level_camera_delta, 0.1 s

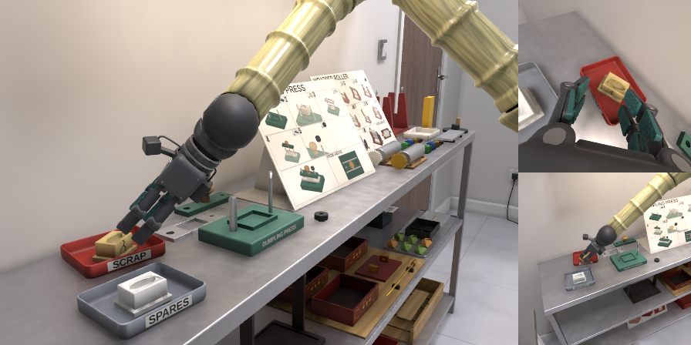R -200 289 768, -68 73 9, 4 -9 99, 60. Camera 373, 0 26 97, 100 1 0

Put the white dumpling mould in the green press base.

R523498481504483485500
